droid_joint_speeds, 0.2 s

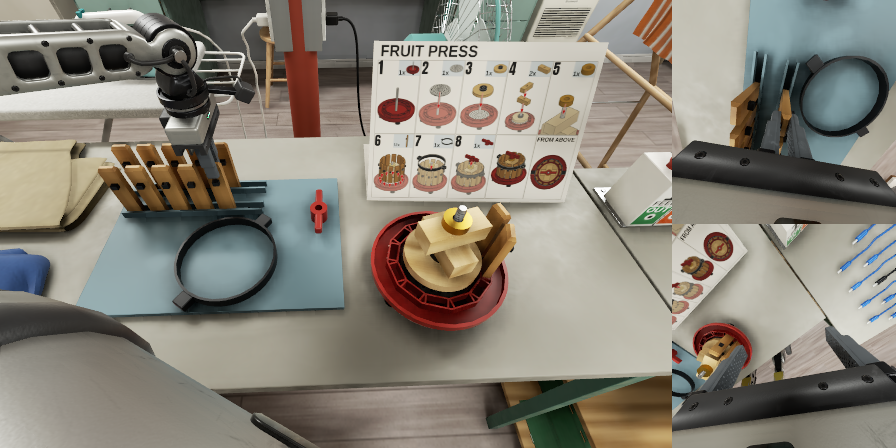R joints 108 35 -104 62 -76 94 -155, 562 -273 301, 0 0 -100, 0 -100 0, 110. L joints 83 76 -96 97 -93 78 -40, 410 422 127, 0 0 -100, -88 -47 0, 11. Torso joints 456. Base. Head 26 52. Camera 108 33 522, 56 27 -78, 43 -90 0

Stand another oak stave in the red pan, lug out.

[-0.01, -0.01, 0.00, -0.03, 0.00, 0.00, -0.01, 0.00, 0.18, -0.16, 0.17, 0.01, 0.08, 0.34, 0.50, 1.00, 0.000, 0.000, 0.000, 0.00, 0.00, 0.00]
